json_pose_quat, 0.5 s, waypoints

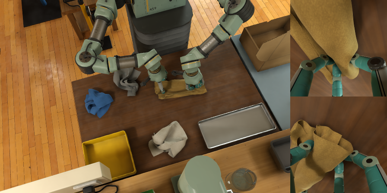R 420 -101 818, 2 17 -98, -100 9 0, 42, tips 0 -57 147, 11 10 147, -12 8 147. L 490 57 817, 3 17 -98, -100 -1 -3, 18, tips 0 22 147, 10 -9 147, -10 -10 147. Base. Camera 999 -262 1953, -42 5 -91, 27 96 -7
{"right": {"position": [0.420, -0.101, 0.818], "rotation": [0.066, -0.673, 0.734, 0.059], "gripper": 0.042, "thumb": [0.000, -0.057, 0.147], "index": [0.011, 0.010, 0.147], "middle": [-0.012, 0.008, 0.147]}, "left": {"position": [0.490, 0.057, 0.817], "rotation": [0.072, -0.709, 0.700, 0.049], "gripper": 0.018, "thumb": [0.000, 0.022, 0.147], "index": [0.010, -0.009, 0.147], "middle": [-0.010, -0.010, 0.147]}, "base": [0.000, 0.000, 0.000]}

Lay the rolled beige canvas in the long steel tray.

{"right": {"position": [0.421, -0.102, 0.825], "rotation": [0.066, -0.674, 0.734, 0.059], "gripper": 0.027, "thumb": [0.000, -0.052, 0.147], "index": [0.012, 0.008, 0.147], "middle": [-0.012, 0.007, 0.147]}, "left": {"position": [0.490, 0.057, 0.825], "gripper": 0.003, "thumb": [0.000, 0.019, 0.147], "index": [0.010, -0.006, 0.147], "middle": [-0.011, -0.006, 0.147]}}
